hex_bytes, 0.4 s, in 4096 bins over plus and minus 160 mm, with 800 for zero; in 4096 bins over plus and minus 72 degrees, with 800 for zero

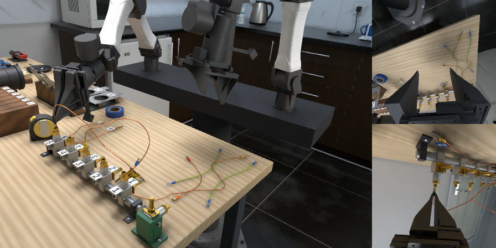R -291 313 660, -27 19 -94, 96 1 -28, 5. L 90 270 757, -18 97 -13, 57 0 -82, 75. Camera 419, 3 43 90, 100 -6 0

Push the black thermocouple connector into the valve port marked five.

81E7F9800805806800FFF800800800800800800000
